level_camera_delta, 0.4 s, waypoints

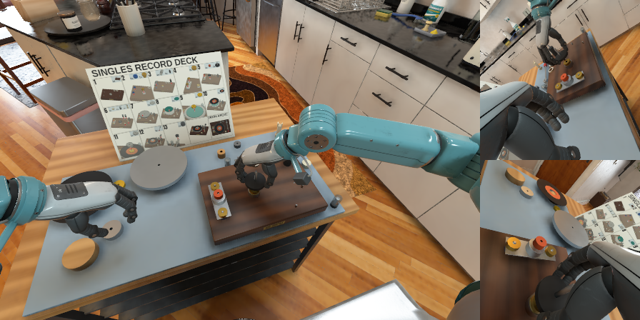R 40 450 327, 0 100 -1, -92 0 38, 48, tips 15 15 124, 24 77 125, 6 78 125. L -241 388 179, -1 100 1, -73 0 -68, 34, tips 15 -22 124, 24 -71 125, 6 -71 125. Base. Head -18 49. Camera 560, 0 75 66, 100 0 0

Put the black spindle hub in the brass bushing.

R500510500500500500485t502527494i498487498m500487497 L500500500500500500501t500500500i500500500m500500500 B500500500
